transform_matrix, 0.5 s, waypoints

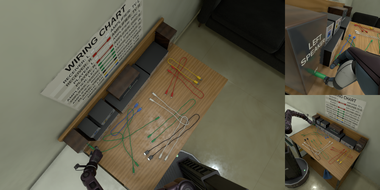R 473 -513 70, 25 -44 -87, -87 -49 0, 13, tips 12 22 104, 13 57 105, 6 37 58, -9 34 52, -18 33 47. Base. Camera 157 -451 1240, -9 -23 -97, -92 39 0
matrix: 0.425 -0.871 0.246 0.473 -0.754 -0.491 -0.437 -0.513 0.501 0.001 -0.865 0.070; gripper: 0.013; thumb: 0.012 0.022 0.104; index: 0.013 0.057 0.105; middle: 0.006 0.037 0.058; ring: -0.009 0.034 0.052; little: -0.018 0.033 0.047
base: 0.000 0.000 0.000

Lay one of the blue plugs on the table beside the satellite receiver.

matrix: 0.427 -0.871 0.243 0.468 -0.754 -0.491 -0.436 -0.504 0.499 0.003 -0.867 0.084; thumb: 0.013 0.022 0.104; index: 0.013 0.057 0.106; middle: 0.005 0.036 0.061; ring: -0.009 0.034 0.055; little: -0.018 0.033 0.050
